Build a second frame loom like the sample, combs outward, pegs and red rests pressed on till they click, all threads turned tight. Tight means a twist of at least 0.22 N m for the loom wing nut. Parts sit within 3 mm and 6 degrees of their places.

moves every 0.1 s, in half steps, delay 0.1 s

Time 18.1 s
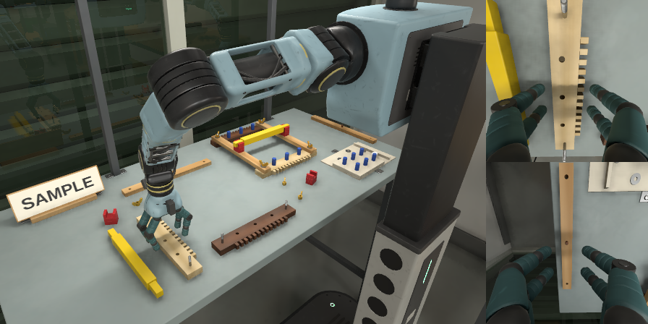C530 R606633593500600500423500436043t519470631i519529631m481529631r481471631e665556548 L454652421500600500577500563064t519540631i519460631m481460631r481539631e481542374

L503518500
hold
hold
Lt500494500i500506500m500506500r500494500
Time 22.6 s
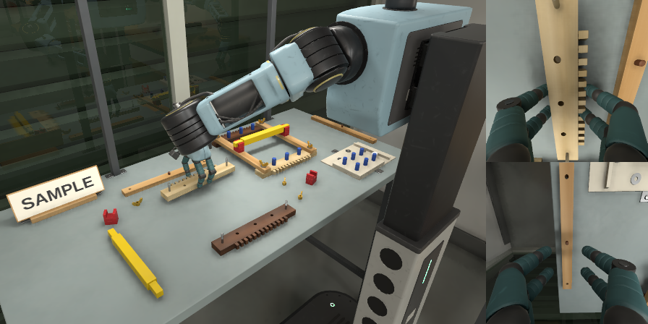C530 R606633593500600500423500436043t519470631i519529631m481529631r481471631e665556548 L467653489500600500438500578044t519530630i519470631m481472631r481524630e475576416

hold
L500498497t499470489i501547475m501544476r501463481
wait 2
L501500496500502500500
L503502497499506499500
L504504496499508499500
L503502497499510499500
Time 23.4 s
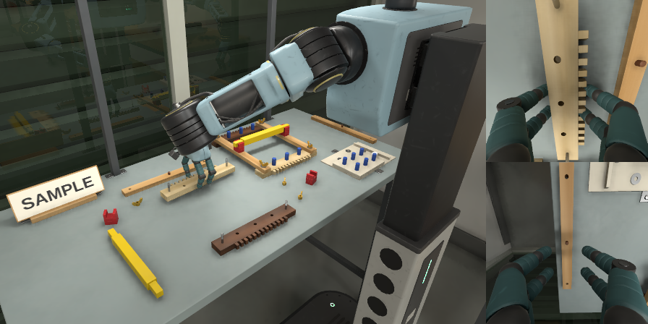C530 R606633593500600500423500436043t519470631i519529631m481529631r481471631e665556548 L467654489501600500439500579044t519530630i519470631m481472631r481524630e475576416

hold
hold
hold
L503504497
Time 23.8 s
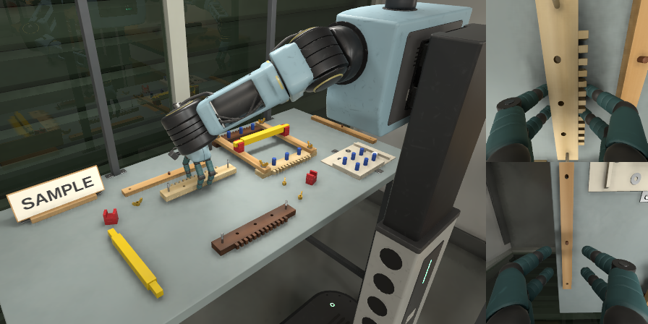C530 R606633593500600500423500436043t519470631i519529631m481529631r481471631e665556548 L468654489501600499442501582044t519530630i519470631m481472631r481524630e475576416

L506508497499500499500
L506512497
L504510498
L501508499i501547474m501544476r501463481
